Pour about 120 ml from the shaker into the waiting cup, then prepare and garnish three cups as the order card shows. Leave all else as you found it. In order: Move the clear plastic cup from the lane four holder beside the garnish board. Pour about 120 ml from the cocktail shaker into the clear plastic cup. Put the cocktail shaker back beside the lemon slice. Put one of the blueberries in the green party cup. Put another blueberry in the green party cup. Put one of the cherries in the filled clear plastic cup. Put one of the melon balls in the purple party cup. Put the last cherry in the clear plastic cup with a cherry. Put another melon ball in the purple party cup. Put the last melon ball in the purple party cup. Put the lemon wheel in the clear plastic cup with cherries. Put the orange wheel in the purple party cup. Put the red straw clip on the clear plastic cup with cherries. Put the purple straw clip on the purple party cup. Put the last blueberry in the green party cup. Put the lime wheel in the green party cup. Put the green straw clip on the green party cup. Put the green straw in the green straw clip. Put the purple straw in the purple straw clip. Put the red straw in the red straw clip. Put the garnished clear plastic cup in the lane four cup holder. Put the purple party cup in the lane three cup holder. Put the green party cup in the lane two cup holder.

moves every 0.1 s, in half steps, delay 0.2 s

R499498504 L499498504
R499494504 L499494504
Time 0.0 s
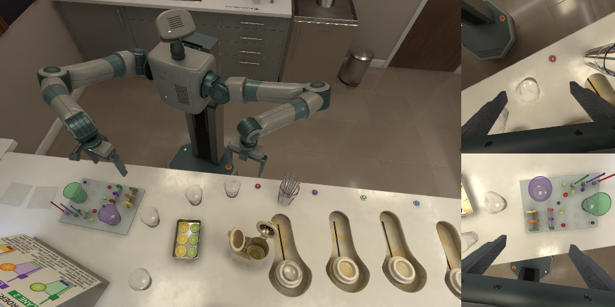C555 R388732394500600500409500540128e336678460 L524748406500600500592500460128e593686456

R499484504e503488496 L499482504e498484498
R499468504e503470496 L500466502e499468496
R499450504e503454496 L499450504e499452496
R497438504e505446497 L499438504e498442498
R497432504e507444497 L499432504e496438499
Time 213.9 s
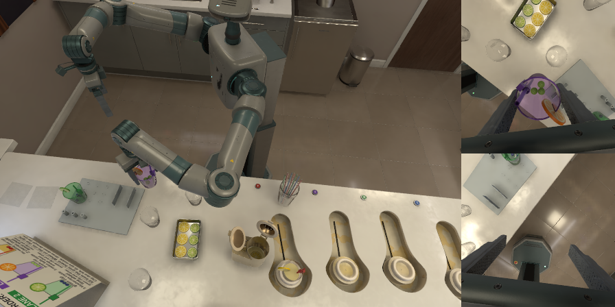C555 R379702453500600500459500591128e384649538 L432731384499600499429499429075e508684351

L633498485
L633498485
L633498485
L633498485
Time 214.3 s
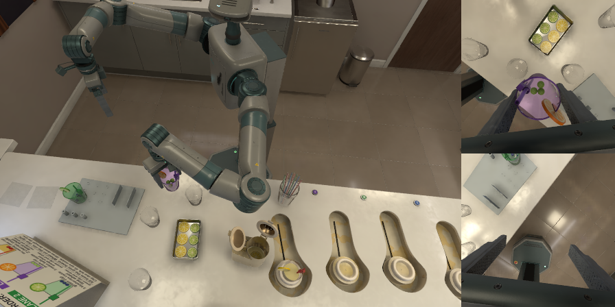C555 R379702454500600500459500591128e384649538 L456731381499600499429499429075e532685349

L634498483
L634498483
L632498483
L625498486
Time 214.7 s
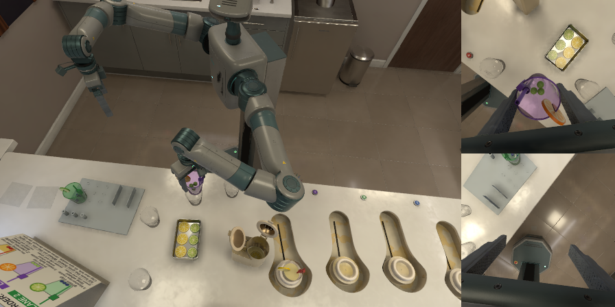C555 R379702454500600500459500591128e384649538 L479731378499600500429499429075e558685352

L587498492
hold
hold
hold
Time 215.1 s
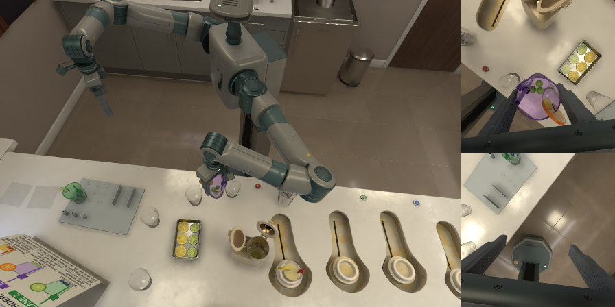C555 R380702454500600500459500591128e384649538 L496731375499600500429499429075e577685360

hold
L547496497
L596496490e600510554
L631496487e632506585
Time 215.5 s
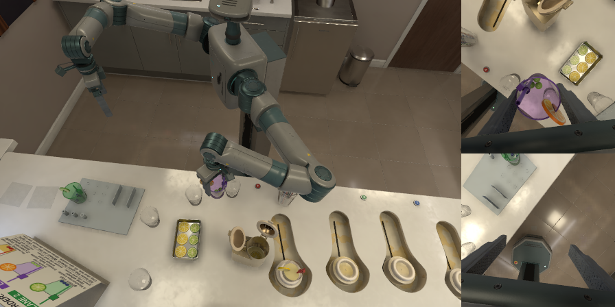C555 R379703453500600500459500591128e384649538 L497732375500600500429500429075e579685360

L635498488e635492600
L633498485e630462615
L629498484e622440628
L628496482
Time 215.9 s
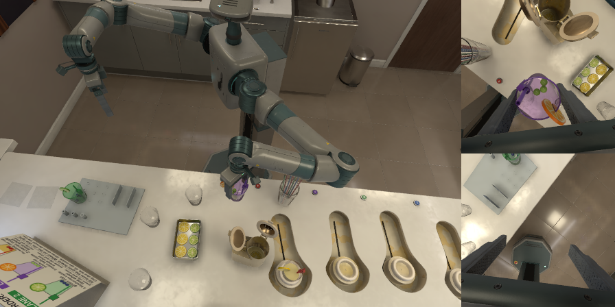C555 R380702454500600500459500591128e384649538 L521732372499600500429500429075e604684378

L628496482
L629502478
L628510472e562516602
L621520464e545524582
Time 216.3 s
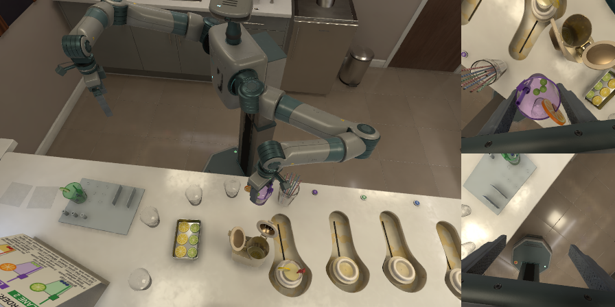C555 R379702454500600500459500591128e384649538 L544732368499600500429500429075e621679401

L615526455
L610532450
L606538445
L607540443e511526527
